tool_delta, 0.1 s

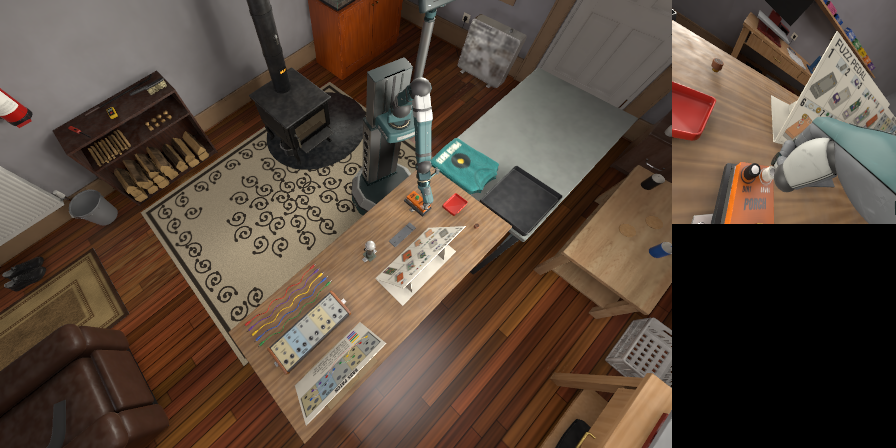R 383 1463 782, 0 100 -1, 17 -1 -98, 0, tips 32 56 85, 17 55 126, 6 45 83. Base. Camera 1551, -7 90 42, 100 7 0

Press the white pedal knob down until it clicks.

R500500500t491490496i501494499m500499493 B500500500
